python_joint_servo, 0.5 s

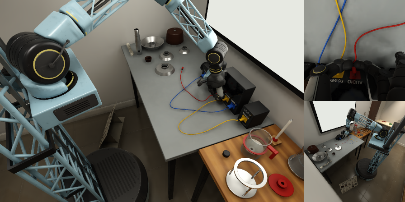R joints -20 70 -45 96 -106 -39 42, 766 -163 844, 12 -8 -99, 27 96 -5, 0, tips 0 -15 158, 30 117 163, 0 8 160, -30 117 163. Torso joints 645. Base. Camera 119 -599 1562, 33 61 -72, 84 -54 -6
arm.servo_j([-0.344, 1.225, -0.791, 1.674, -1.858, -0.677, 0.739])
arm.gripper.move(0.000)
arm.move_thumb(0.000, -0.015, 0.158)
arm.move_index(0.030, 0.117, 0.163)
arm.move_middle(0.000, 0.008, 0.160)
arm.move_ring(-0.030, 0.117, 0.163)
torso.move(0.645)
base.move(0.000, 0.000, 0.000)

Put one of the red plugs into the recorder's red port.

arm.servo_j([-0.333, 1.241, -0.795, 1.624, -1.895, -0.715, 0.735])
arm.move_thumb(0.000, -0.013, 0.156)
arm.move_middle(0.000, 0.004, 0.157)
